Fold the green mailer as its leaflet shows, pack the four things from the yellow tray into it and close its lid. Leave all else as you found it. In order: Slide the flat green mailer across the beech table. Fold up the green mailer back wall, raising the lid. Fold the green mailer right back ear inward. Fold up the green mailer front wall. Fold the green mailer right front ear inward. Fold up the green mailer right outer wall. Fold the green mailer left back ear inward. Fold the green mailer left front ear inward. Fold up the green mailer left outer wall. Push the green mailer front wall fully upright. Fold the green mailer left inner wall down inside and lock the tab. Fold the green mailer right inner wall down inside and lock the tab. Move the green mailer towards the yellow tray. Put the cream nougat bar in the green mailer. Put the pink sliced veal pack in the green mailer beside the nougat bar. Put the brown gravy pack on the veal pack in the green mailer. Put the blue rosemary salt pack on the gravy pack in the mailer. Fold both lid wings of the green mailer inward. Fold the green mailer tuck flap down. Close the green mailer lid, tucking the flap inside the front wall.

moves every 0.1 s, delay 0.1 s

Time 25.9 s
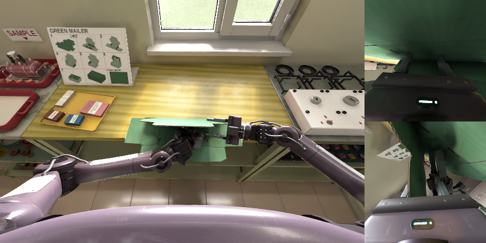C555 R523632336406519528491565424051e616594248 L512653345529561574407500536068e411609279 E500554

R507485514484500507500
R510486514484500507500
R513486514484500506500
R514487514484499506500
R516488515484499506500
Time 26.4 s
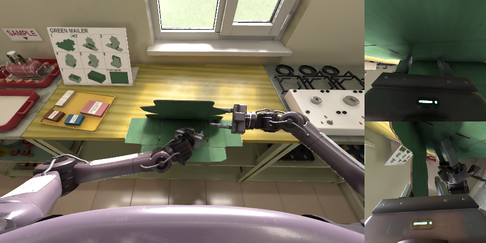C555 R529624343404515522485538409051e614595254 L512653345529561574407500536068e411609279 E500554

R518490515484499505500
R520491516484499505500
R521492517484499505500
R522494516484499505500
R523496516485500506500
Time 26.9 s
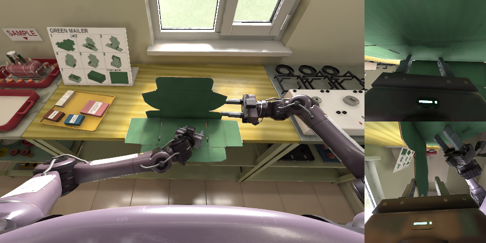C555 R540619352402511516484507402051e612592264 L512653344529561574407500536068e411609279 E500554

R524498515485501506500
R522501515485502504460
R514509515491501496460
R505518514498500487460
R502521514502500483460
